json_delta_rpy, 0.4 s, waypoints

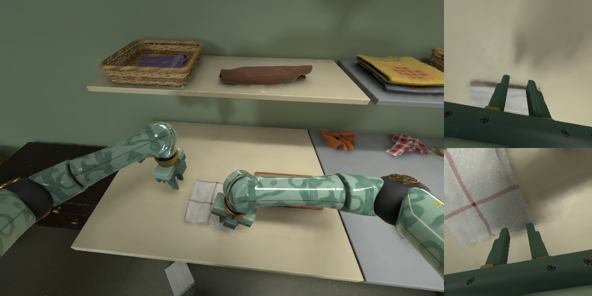R 351 11 859, 6 14 -99, -19 -97 -15, 29. L 456 196 888, 0 -4 -100, 99 -16 1, 29. Base. Head 6 46. Camera 136 8 1406, 69 7 -72, 10 -99 0

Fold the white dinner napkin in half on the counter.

{"right": {"position": {"x": 0.0, "y": 0.6, "z": -1.9}, "rotation": {"roll": -3.9, "pitch": 0.5, "yaw": -4.1}, "grip": 0.29}, "left": {"position": {"x": 16.5, "y": -12.5, "z": -3.8}, "rotation": {"roll": 1.1, "pitch": -0.5, "yaw": -15.6}, "grip": 0.32}}
